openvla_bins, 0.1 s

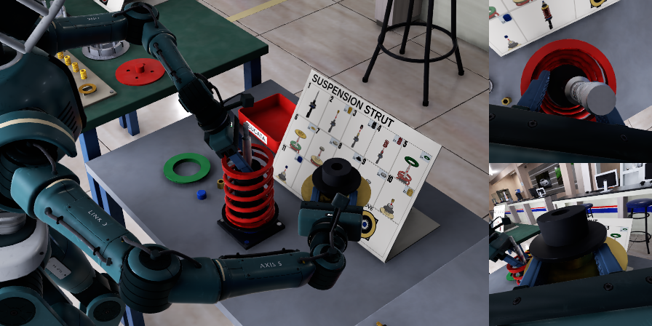R 173 44 1432, 19 -62 76, 98 9 -18, 54. L 7 -4 1728, 53 66 53, -2 63 -77, 57. Base. Camera 2022, -4 -78 -63

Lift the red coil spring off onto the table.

128 128 128 128 128 128 97 128 128 128 128 128 128 194 128 128 128
